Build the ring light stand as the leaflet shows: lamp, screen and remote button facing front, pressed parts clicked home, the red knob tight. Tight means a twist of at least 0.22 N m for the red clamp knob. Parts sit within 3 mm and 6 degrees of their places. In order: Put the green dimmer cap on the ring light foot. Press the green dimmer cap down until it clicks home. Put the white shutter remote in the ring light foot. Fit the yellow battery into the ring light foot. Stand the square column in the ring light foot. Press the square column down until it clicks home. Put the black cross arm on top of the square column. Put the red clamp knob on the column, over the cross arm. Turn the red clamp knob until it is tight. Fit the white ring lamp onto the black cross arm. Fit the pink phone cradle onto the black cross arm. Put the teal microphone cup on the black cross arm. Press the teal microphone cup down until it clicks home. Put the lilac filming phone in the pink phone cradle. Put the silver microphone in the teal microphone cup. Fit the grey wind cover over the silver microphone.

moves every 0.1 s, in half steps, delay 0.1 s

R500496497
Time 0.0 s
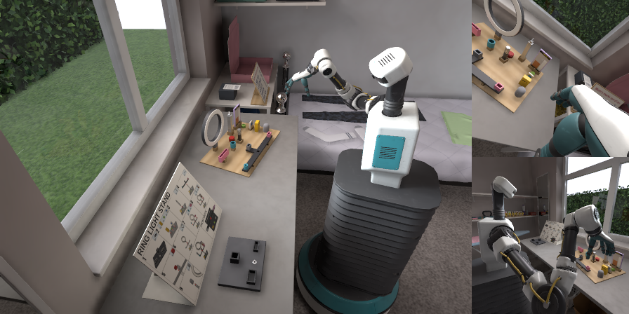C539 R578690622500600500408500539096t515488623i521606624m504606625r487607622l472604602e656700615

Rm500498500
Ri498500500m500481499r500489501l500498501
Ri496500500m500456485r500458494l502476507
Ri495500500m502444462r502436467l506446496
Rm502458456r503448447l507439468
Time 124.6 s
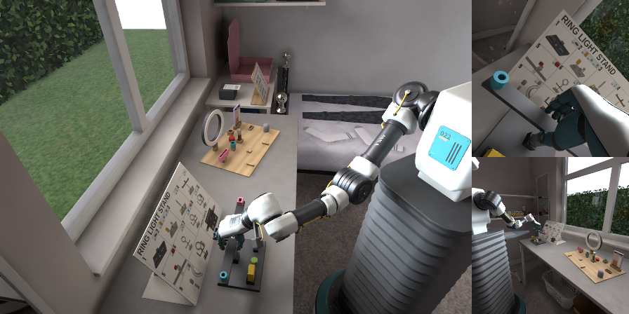C539 R489711398497600506401496511036t516523626i520576628m501572629r490540566l479539559e588672424

Rt499496499i503498498m504502498
Rt499501500
Rt500502500i501496500
Rm501499500
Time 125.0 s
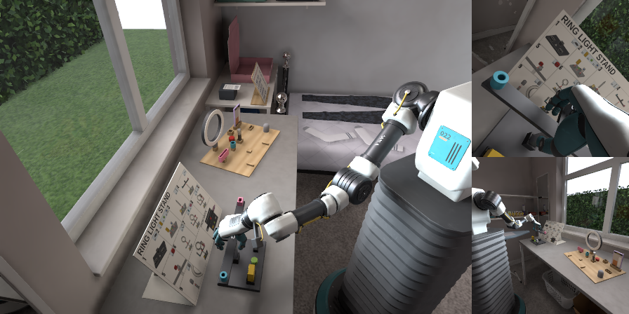C539 R489711398497600506401496511045t515517625i523577625m505577626r490540566l479539559e588672424

R503494500
R503486500
R503472500
R510462510500502500500
R521462532500504500500
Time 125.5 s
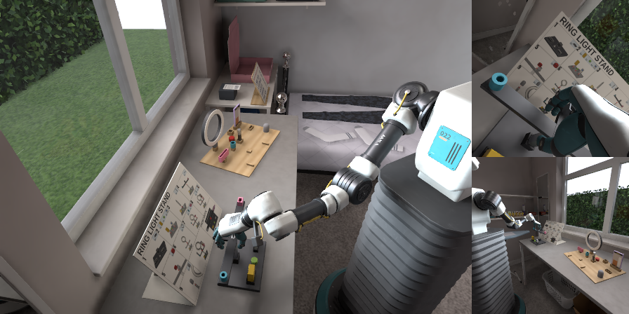C539 R489707398497600506401496512043t515518625i523576626m506576626r490540566l479539559e589672424

R534468559500506500500
R546472580500508500500
R552478589500508500500
R555482594501508498500
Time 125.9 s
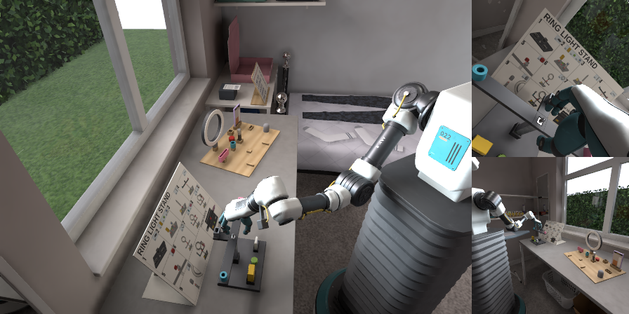C539 R496701409497600505401496516043t515518625i523575626m506576626r490540566l479539559e593679428

R558488594501508498500
R559496592500508500500
R562504592500510500500
R564512588500510497500
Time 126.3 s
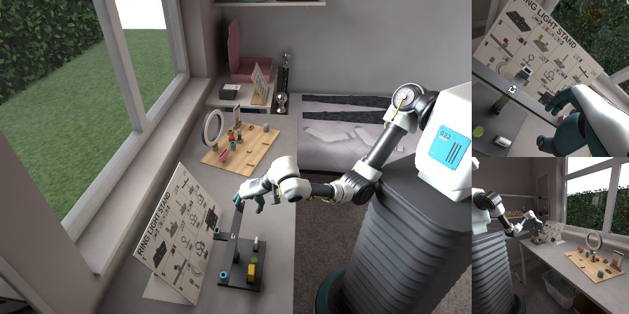C539 R509700432497600505403496522043t515518625i523575626m506576626r490540566l479539559e603692443

R565518584500508497500
R566524582500508500500
R569526579500510500500
R570526578500510500500
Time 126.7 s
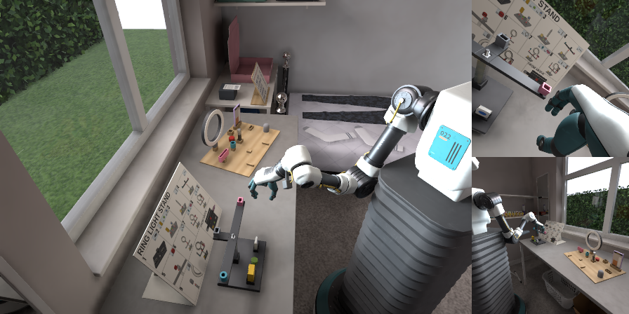C539 R521704448498600504404497528043t515518625i523575626m506576626r490540566l479539559e611698457

R570524578501508498500
R570524578501508498500
R570522578500508500500
R568520574500508500500
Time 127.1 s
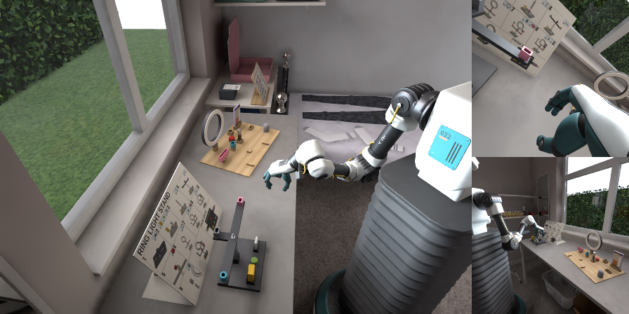C539 R538711468498600504406497535043t515518625i523575626m506576626r490540566l479539559e629700488

R561518566500508500500
R550516553498506499500
R541512539498506499500
R529510528
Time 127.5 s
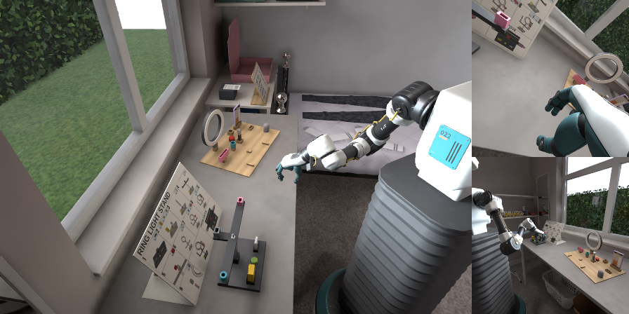C539 R549714480498600504408497539043t515518625i523575626m506576626r490540566l479539559e637689512

R518508516501502498500
R506502505
hold
hold
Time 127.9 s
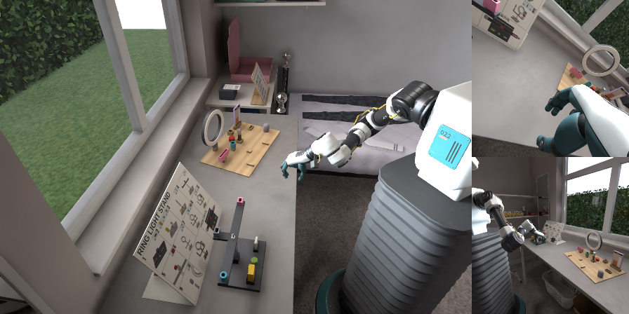C539 R554716485499600504409497541043t515518625i523575626m506576626r490540566l479539559e639679524

hold
hold
hold
R496500495
R496500492
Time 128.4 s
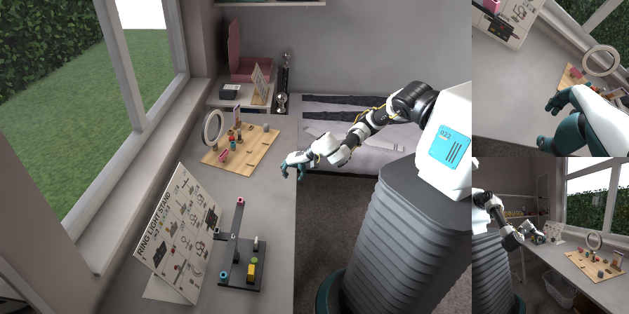C539 R554716485499600504409497541043t515518625i523575626m506576626r490540566l479539559e639679524

hold
hold
R500498497
hold
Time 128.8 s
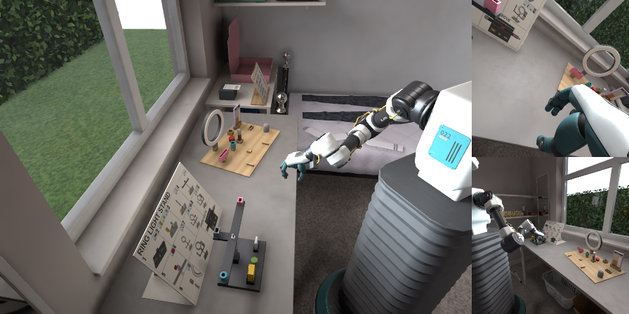C539 R553716485499600504409497541043t515518625i523575626m506576626r490540566l479539559e639681522

B502495500
B507484500
B514471500
B519459500
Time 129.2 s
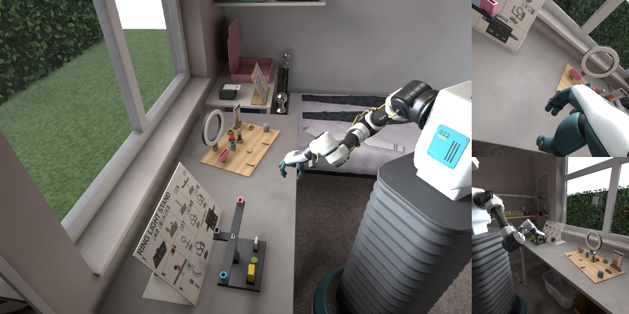C539 R549716488498600504409497541043t515518625i523575626m506576626r490540566l479539559e633680528

B522451500
B523448500
B523450500
B520457500
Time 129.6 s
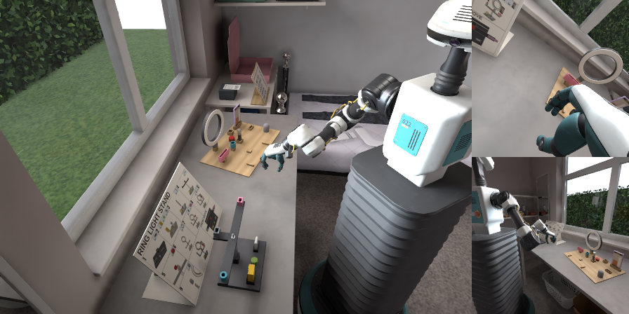C539 R531717504499600504409498541043t515518625i523575626m506576626r490540566l479539559e619680539

B515467500
B509480500
hold
hold
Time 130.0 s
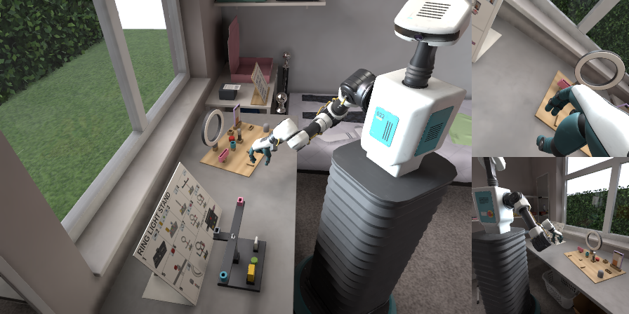C539 R520717513499600504409498541043t515518625i523575626m506576626r490540566l479539559e608682549

hold
hold
R493504503
hold
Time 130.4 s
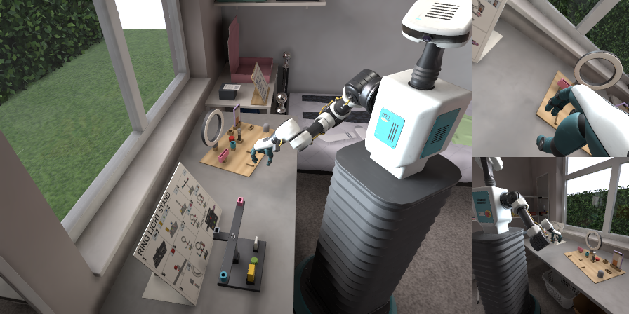C539 R522716511499600504409497541043t515518625i523575626m506576626r490540566l479539559e608681549

hold
hold
hold
R488508506500504500500t500502500i500499500m500498500
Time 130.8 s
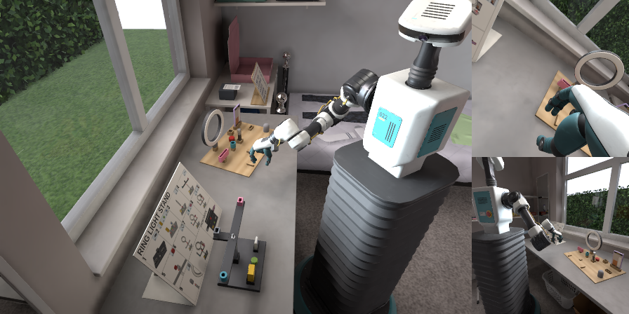C539 R521717512499600504409497541043t515518625i523575626m506576626r490540566l479539559e607681550

R474520523501508498500
R457526538501512498500
R448528549498514499500
R439526560498516499500
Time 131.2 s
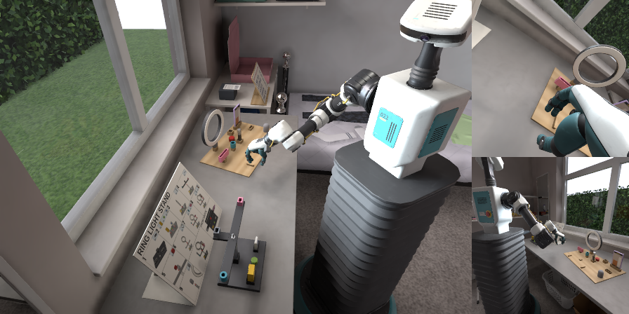C539 R514722520500600504412499548040t515519625i523575626m506574626r490540566l479539559e600675555

R434520568501518498500
R432510574501518498500
R435502579500518500500
R444496585500518500500
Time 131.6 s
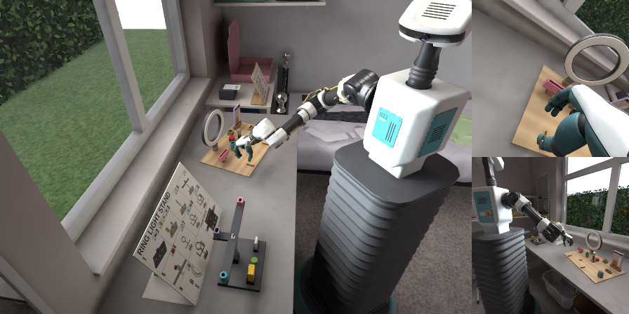C539 R501726534502600503418500558040t515519625i523575626m506574626r490540566l479539559e592669558

R453496589500518500500
R468498595500518500500
R482502600500516503500
R496506601500516503500
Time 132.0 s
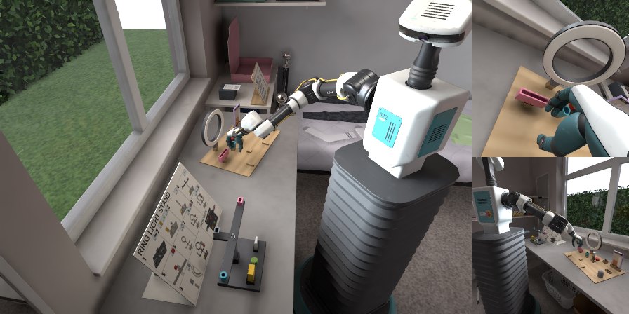C539 R492726554503600502427501568039t515519625i523575626m506574626r490540566l479539559e584657563

R505510600499516502500
R503510601499516502500
R498508602500516503500
R489510598500516503500
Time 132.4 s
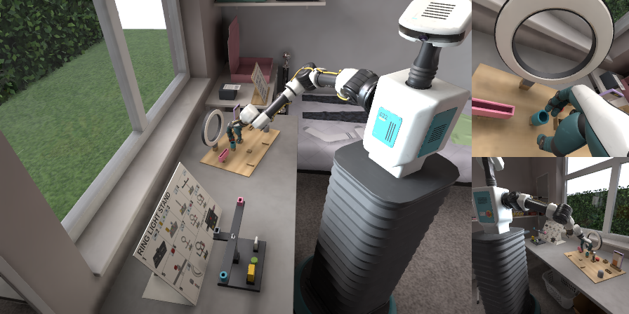C539 R491729577502600501436500576039t515519625i523575626m506574626r490540566l479539559e579642567

R481514588500514503500
R482518569500510500500
R484520550500508500500
R485518534502506501500
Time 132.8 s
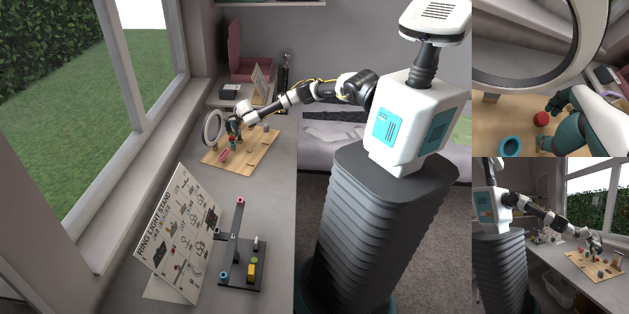C539 R488732595501600500443501582039t515519625i523575626m506574626r490540566l479539559e579657561

R489516522502506501500
R496508509
hold
hold
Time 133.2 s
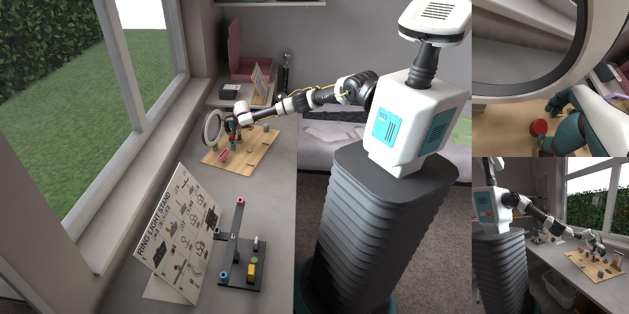C539 R485736600500600500446500584039t515519625i523575626m506574626r490540566l479539559e574665554

hold
hold
hold
R505494496
R505492496
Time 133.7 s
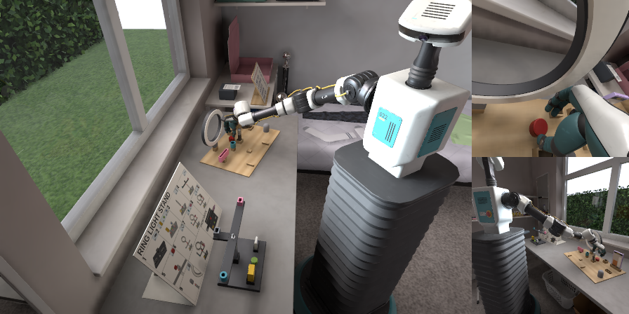C539 R485736600500600500446500584039t515519625i523575626m506574626r490540566l479539559e574665554

hold
hold
hold
R502506501
R500518500
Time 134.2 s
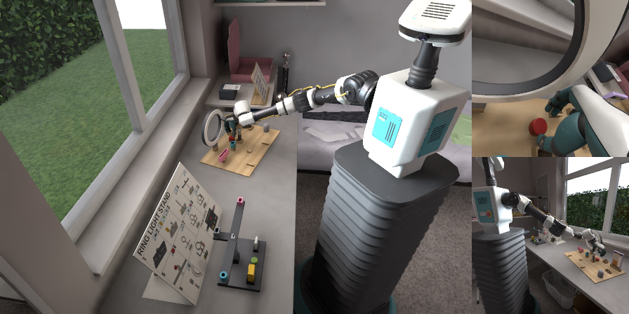C539 R486736600500600500446500584039t515519625i523575626m506574626r490540566l479539559e575665554

R501528496500498500500
R502526497
R504522498
R502514497
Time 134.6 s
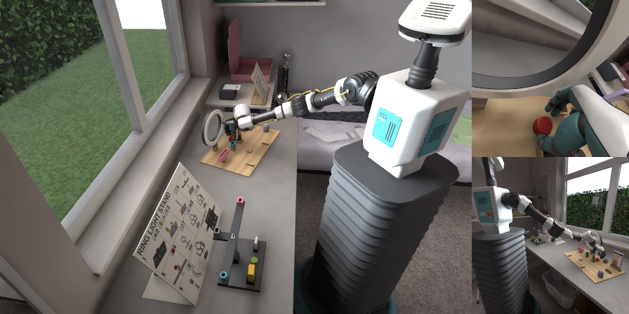C539 R486742600500600500445500584039t515519625i523575626m506574626r490540566l479539559e571670548

R502506497
hold
hold
hold
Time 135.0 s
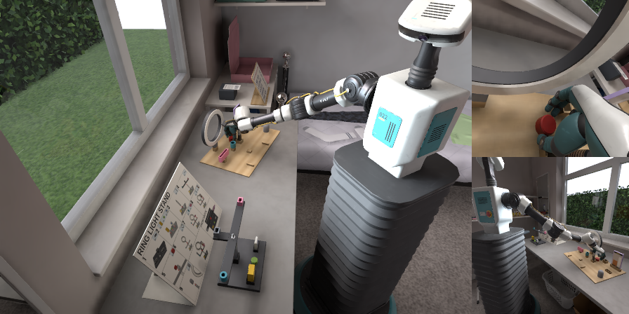C539 R485744601500600500445500584039t515519625i523575626m506574626r490540566l479539559e570671547

Rt501511500i498489500m498490500
hold
Rt501509500
Rt501508499i499493499m499492498
Rt501513497i499491498m499489496
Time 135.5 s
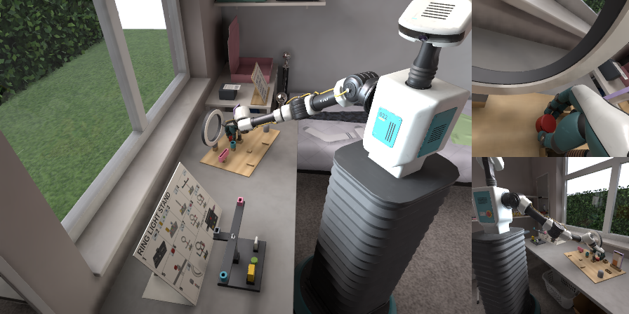C539 R485744601500600500445500584028t516524625i522567626m504567627r490540566l479539559e570671547

R502496497t501518496
Rt502523494i499492498
Rt502528491
Rt502530490m501492497
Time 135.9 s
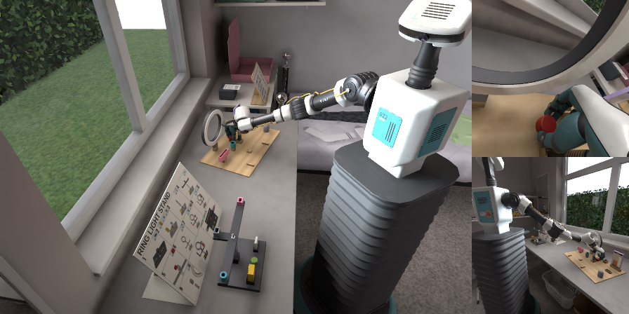C539 R485744601500600500445500584025t517525625i521566626m502565626r490540566l479539559e570671547

hold
hold
R504484498
R504472495500496500500
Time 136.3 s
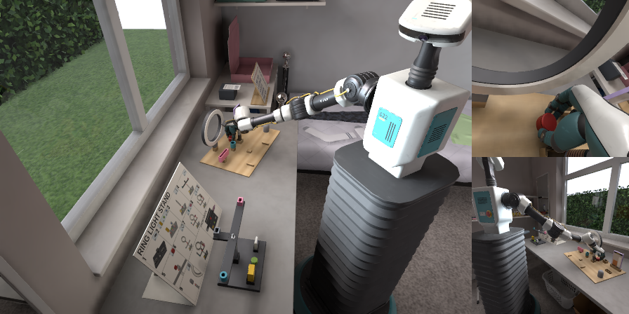C539 R485744600500600500445500584025t518528625i521569627m502568627r490540566l479539559e570671547

R506464492502490501500
R510462483503486500500
R516458467504480498500
R518454451504472498500
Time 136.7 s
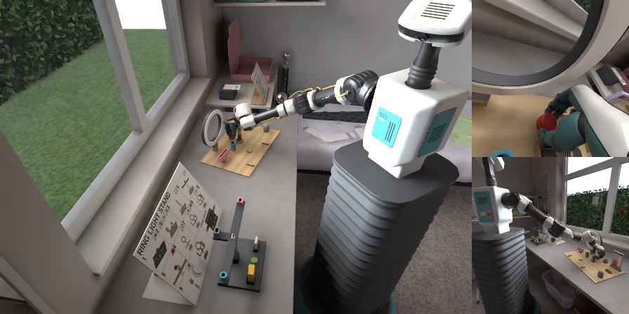C539 R486738599500600501440499580025t518529625i521570627m502568627r490540566l479539559e576665555

R511458437504468498500
R499460426502466497500
R486464421502464497500
R473464421502462497500
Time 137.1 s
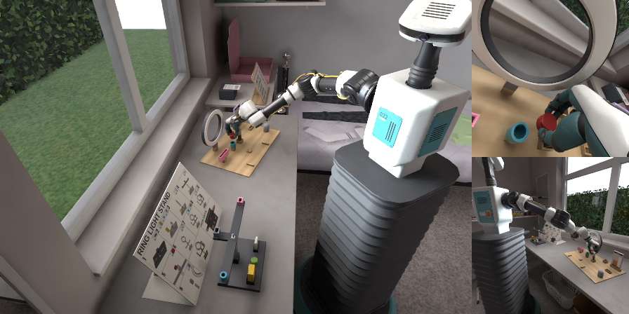C539 R488730587501600505424498565025t518529625i521570627m502568627r490540566l479539559e581647566

R464464427502464497500
R460462429501464498500
R460462432501464498500
R462460436501464498500
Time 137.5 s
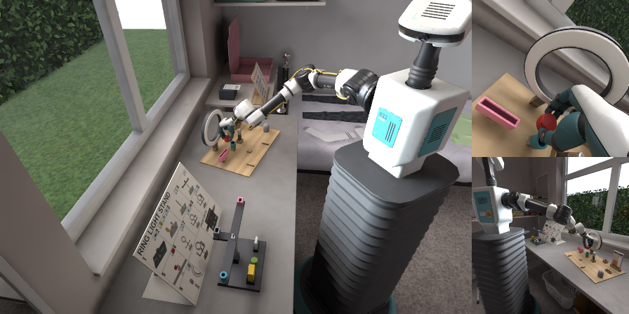C539 R481724571501600507409498542025t518529625i521570627m502568627r490540566l479539559e578644566

R464458434500464500500
R468454435500462500500
R474448434498462499500
R478442435498464499500
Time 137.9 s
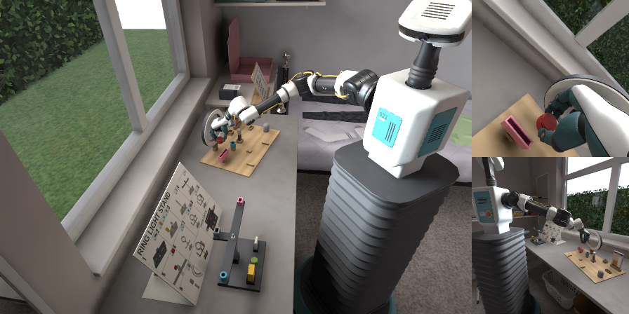C539 R473715557500600508401499516025t518529625i521570627m502568627r490540566l479539559e575648563

R483440438498464499500
R489440440498464499500
R494438439498464499500
R498436437498464499500
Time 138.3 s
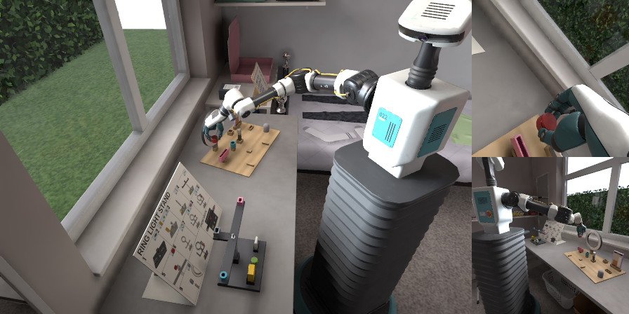C539 R468703544499600507401500488025t518529625i521570627m502568627r490540566l479539559e571644563

R500438436497464498500
R501440437496464499500
R504446436496466499500
R506450440497468498500
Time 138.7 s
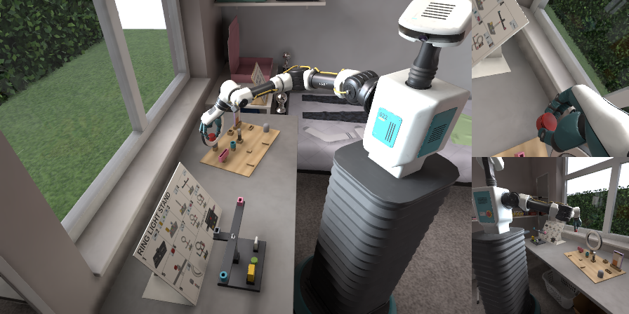C539 R468691531499600504407500462025t518529625i521570627m502568627r490540566l479539559e568641562

R505460445497472498500
R505470452496476499500
R505478462496482499500
R504484474498488499500
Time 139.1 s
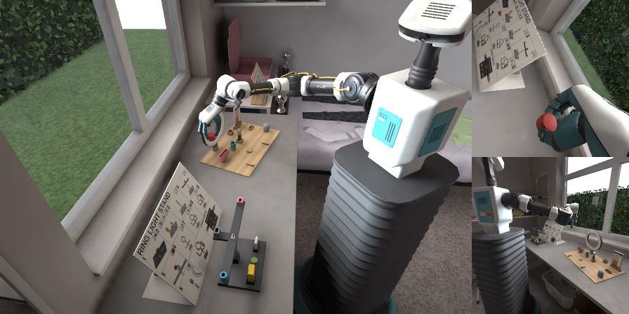C539 R468682519499600502418500443025t518529625i521570627m502568627r490540566l479539559e563648557

R503490485500494500500
R502494494500498500500
hold
hold
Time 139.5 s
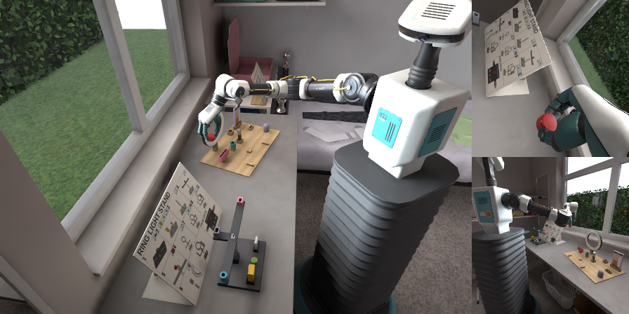C539 R469681515499600501421500438025t518529625i521570627m502568627r490540566l479539559e562651554

hold
hold
R503498500
R503500500
hold
